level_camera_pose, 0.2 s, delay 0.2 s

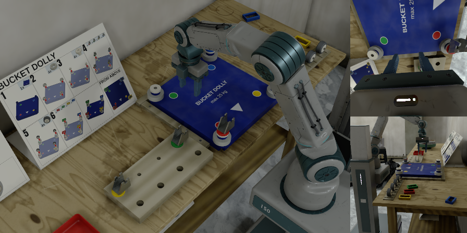R 57 1045 1132, 4 100 5, 73 0 -68, 51. Base. Camera 1200, 1 72 69, 100 -1 0
R514761533504600505573500432051 B500500500

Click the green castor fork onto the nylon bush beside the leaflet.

R507767509501600501573500432051
